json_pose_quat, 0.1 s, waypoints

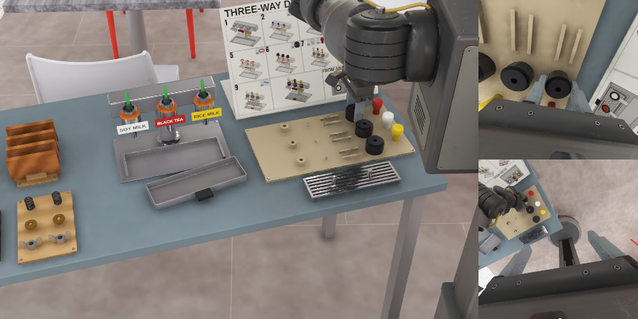R 457 -7 447, 0 0 -100, 0 -100 0, 110. L 573 188 20, 1 0 -100, 97 26 1, 45. Base. Camera -840 465 1131, 74 2 -67, 0 -100 -3
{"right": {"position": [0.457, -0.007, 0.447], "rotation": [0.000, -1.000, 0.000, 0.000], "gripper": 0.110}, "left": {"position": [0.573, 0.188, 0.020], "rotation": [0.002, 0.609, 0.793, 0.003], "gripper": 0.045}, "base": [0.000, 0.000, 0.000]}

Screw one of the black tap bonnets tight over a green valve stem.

{"right": {"position": [0.457, -0.007, 0.448]}, "left": {"position": [0.572, 0.189, 0.032], "rotation": [0.001, 0.609, 0.793, 0.001], "gripper": 0.035}, "base": [0.001, 0.000, 0.000]}
